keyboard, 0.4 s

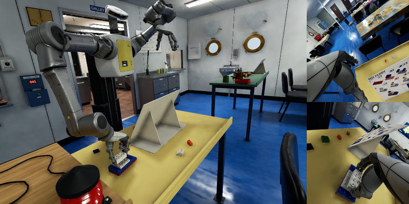R -189 411 609, -1 100 1, 54 0 84, 57, tips 12 12 134, 26 85 135, 8 85 135, -11 47 60. L 80 -65 1039, -7 99 8, -86 -10 51, 104, tips 9 10 133, 25 -112 135, 6 -113 135, -11 -113 131. Base. Camera 477, -2 27 96, 100 8 0

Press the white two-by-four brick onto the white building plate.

R> d1 f7 x14
